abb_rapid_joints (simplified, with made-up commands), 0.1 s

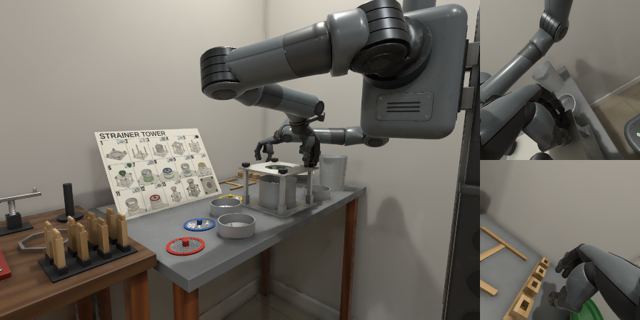R joints 22 44 -22 85 20 -47 37, 698 -374 106, 24 -4 -97, 96 -12 24, 38, tips 16 20 123, 26 74 125, 6 74 125, -13 40 66. L joints 74 39 -85 127 63 -48 19, 349 -128 157, -1 4 -100, -1 100 4, 35, tips 16 -21 124, 26 -73 124, 6 -73 125, -13 -40 67. Torso joints 673. Base. Camera -35 775 312, 60 -79 -15, -80 -61 0
T_ROB_R: MoveAbsJ [22.1,44.2,-22.4,85.3,20.3,-47.3,36.8], v10, fine, tool0;
T_ROB_R: g_MoveTo 37.6;
T_ROB_R: Set_thumb [16.3,19.7,123.1];
T_ROB_R: Set_index [26.0,74.0,124.6];
T_ROB_R: Set_middle [5.6,73.7,124.9];
T_ROB_R: Set_ring [-13.1,40.2,66.3];
T_ROB_L: MoveAbsJ [73.7,39.0,-84.6,127.2,62.7,-48.5,19.3], v10, fine, tool0;
T_ROB_L: g_MoveTo 35.3;
T_ROB_L: Set_thumb [16.5,-21.0,123.6];
T_ROB_L: Set_index [25.9,-72.7,124.3];
T_ROB_L: Set_middle [5.6,-72.8,124.6];
T_ROB_L: Set_ring [-13.1,-40.4,66.7];
Set_torso [673.3];
Set_base [0.0,0.0,0.0];

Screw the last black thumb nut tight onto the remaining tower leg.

T_ROB_R: MoveAbsJ [22.1,44.2,-22.3,85.2,20.4,-47.2,36.8], v10, fine, tool0;
T_ROB_R: g_MoveTo 37.4;
T_ROB_R: Set_thumb [16.4,19.3,123.4];
T_ROB_R: Set_index [25.9,74.1,124.6];
T_ROB_R: Set_middle [5.6,73.6,124.9];
T_ROB_R: Set_ring [-13.3,40.2,66.4];
T_ROB_L: MoveAbsJ [67.2,36.3,-85.0,130.9,39.2,-61.4,50.7], v300, fine, tool0;
T_ROB_L: g_MoveTo 35.5;
T_ROB_L: Set_thumb [16.6,-21.1,123.6];
T_ROB_L: Set_middle [5.6,-72.4,124.5];
T_ROB_L: Set_ring [-13.2,-40.2,66.4];
